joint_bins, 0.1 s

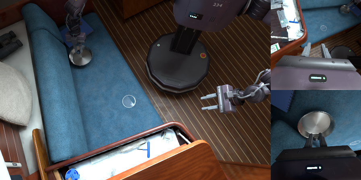R joints 86 108 -125 79 -29 23 60, 291 -659 604, 44 8 -89, -18 98 0, 21. L joints 102 58 -93 108 -54 23 -104, 518 94 889, 17 -65 -74, -97 -26 0, 36. Torso joints 537. Camera 795 -142 1760, -28 -8 -96, -26 97 -1

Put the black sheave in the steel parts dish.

132 127 117 125 140 132 131 40 128 128 128 128 128 128 128 84 128
